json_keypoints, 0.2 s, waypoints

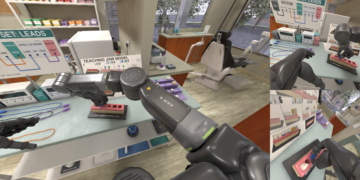R 499 38 81, 1 0 -100, 2 -100 0, 10, tips 12 32 124, 24 57 125, 7 58 125, -10 41 62, -21 40 56. L 356 268 172, 18 -68 -71, -97 -26 0, 96, tips 15 12 123, 21 -106 124, 4 -106 125, -13 -107 122, -28 -104 102. Base. Head -21 39. Camera 90 -25 513, 70 -27 -66, -35 -94 2
{"right": {"points": [497.8, 38.3, 201.0, 498.4, 52.9, 81.0, 498.9, 22.7, 81.1], "thumb": [11.6, 32.5, 124.5], "index": [23.7, 57.3, 125.1], "middle": [6.7, 58.1, 124.9], "ring": [-9.8, 40.9, 61.7], "little": [-21.3, 40.0, 55.7]}, "left": {"points": [333.6, 350.2, 257.1, 299.6, 253.0, 172.4, 411.7, 283.1, 172.4], "thumb": [15.0, 12.0, 123.1], "index": [21.1, -105.7, 124.2], "middle": [4.0, -106.2, 125.3], "ring": [-12.6, -106.9, 121.6], "little": [-28.2, -104.4, 102.2]}, "base": [0.0, 0.0, 0.000], "head": [-0.359, 0.688]}

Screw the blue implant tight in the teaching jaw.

{"right": {"points": [499.3, 37.2, 200.1, 499.9, 55.4, 80.1, 499.0, 18.7, 80.2], "thumb": [14.6, 29.5, 124.5], "index": [23.7, 64.3, 125.1], "middle": [6.7, 64.1, 124.9], "ring": [-9.8, 41.1, 63.8], "little": [-21.3, 40.0, 58.7]}, "left": {"points": [333.9, 349.5, 256.9, 300.0, 252.4, 172.1, 412.0, 282.5, 172.2]}, "base": [-0.1, -0.1, 0.000]}
